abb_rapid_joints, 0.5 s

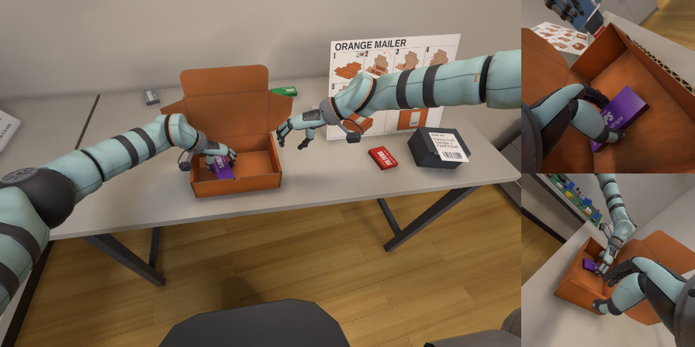R joints 93 62 -111 88 -21 35 84, 528 -162 138, 6 20 -98, 25 94 21, 35, tips 12 15 104, 18 64 106, 3 63 105. L joints 69 26 -73 52 -89 52 115, 574 32 16, 0 0 -100, -26 97 0, 45, tips 13 -10 104, 17 -67 105, 3 -68 105. Torso joints 288. Base. Head -8 49. Camera 113 -13 588, 59 -10 -80, -15 -99 1
T_ROB_R: MoveAbsJ [92.8,62.0,-110.6,87.8,-20.8,34.9,83.9], vmax, fine, tool0;
T_ROB_R: g_MoveTo 35.4;
T_ROB_R: Set_thumb [12.5,15.5,104.1];
T_ROB_R: Set_index [17.8,63.8,105.6];
T_ROB_R: Set_middle [3.3,63.2,105.3];
T_ROB_L: MoveAbsJ [69.4,25.8,-73.4,52.1,-88.5,52.4,115.4], vmax, fine, tool0;
T_ROB_L: g_MoveTo 44.9;
T_ROB_L: Set_thumb [12.6,-10.1,104.2];
T_ROB_L: Set_index [17.4,-67.4,105.0];
T_ROB_L: Set_middle [3.4,-67.8,105.0];
Set_torso [287.8];
Set_base [0.0,0.0,0.0];
Set_head [-8.5,48.5];

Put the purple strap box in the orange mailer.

T_ROB_R: g_MoveTo 35.8;
T_ROB_R: Set_thumb [12.6,15.2,104.1];
T_ROB_R: Set_index [18.0,64.1,105.8];
T_ROB_R: Set_middle [3.3,63.4,105.4];
T_ROB_L: MoveAbsJ [69.5,25.9,-73.4,52.2,-88.6,52.3,115.6], vmax, fine, tool0;
T_ROB_L: g_MoveTo 49.5;
T_ROB_L: Set_thumb [12.7,-7.6,104.3];
T_ROB_L: Set_index [17.5,-69.2,105.1];
T_ROB_L: Set_middle [3.4,-70.8,105.3];
Set_base [0.0,0.1,0.0];
